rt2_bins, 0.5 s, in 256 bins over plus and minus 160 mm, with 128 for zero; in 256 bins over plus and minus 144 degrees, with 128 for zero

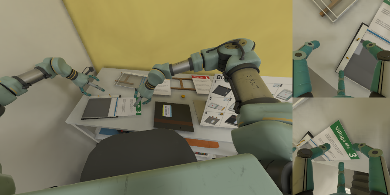R 480 -13 832, 4 45 -89, -90 -36 -23, 64, tips 0 -40 147, 34 20 147, -35 20 146. L 618 264 853, 19 -42 -89, -60 -77 23, 120, tips 0 68 147, 59 -34 146, -59 -34 147. Base. Head -8 51. Camera 102 -10 1337, 62 -9 -78, -14 -99 0

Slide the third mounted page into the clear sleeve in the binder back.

0 128 127 128 128 128 128 139 128 128 128 128 128 128 128 128 128 129 126 128 128 128 128 39 128 128 128 128 128 128 128 128 128 128 128 128 128 128
